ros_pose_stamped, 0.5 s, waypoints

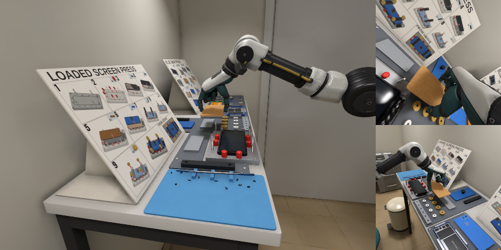R 610 -536 78, -3 -26 -96, 99 -17 2, 47, tips 15 4 124, 15 88 125, 6 45 65, -10 41 58, -21 41 53. Base. Camera 651 146 240, 7 -95 -31, -100 -6 -6
pose: {position: {x: 0.6103, y: -0.5363, z: 0.0782}, orientation: {x: 0.757, y: 0.639, z: -0.097, w: 0.092}}
gripper: {position: 0.0471}
thumb: {thumb_x: 0.0150, thumb_y: 0.0041, thumb_z: 0.1242}
index: {index_x: 0.0150, index_y: 0.0878, index_z: 0.1254}
middle: {middle_x: 0.0061, middle_y: 0.0446, middle_z: 0.0650}
ring: {ring_x: -0.0102, ring_y: 0.0415, ring_z: 0.0582}
little: {little_x: -0.0213, little_y: 0.0408, little_z: 0.0528}
base: {forward: 0.0000, left: 0.0000, turn_left: 0.000}

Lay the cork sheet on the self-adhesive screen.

pose: {position: {x: 0.5720, y: -0.4100, z: 0.0724}, orientation: {x: 0.757, y: 0.640, z: -0.097, w: 0.089}}
gripper: {position: 0.0328}
thumb: {thumb_x: 0.0155, thumb_y: 0.0117, thumb_z: 0.1245}
index: {index_x: 0.0153, index_y: 0.0807, index_z: 0.1257}
ring: {ring_x: -0.0096, ring_y: 0.0411, ring_z: 0.0586}
little: {little_x: -0.0207, little_y: 0.0407, little_z: 0.0528}
